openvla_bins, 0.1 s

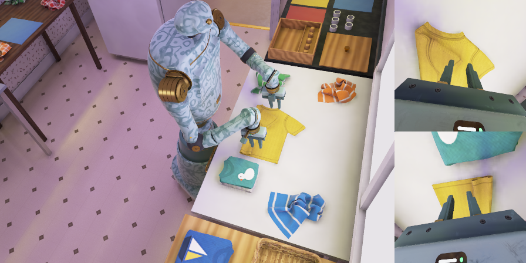R 289 66 1672, 26 64 72, -90 -12 43, 30. L 411 -135 1807, 27 64 72, 89 12 -43, 30. Base. Camera 2279, -11 -61 -79

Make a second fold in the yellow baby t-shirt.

136 131 127 129 126 130 70 139 134 124 129 125 130 69 128 128 128
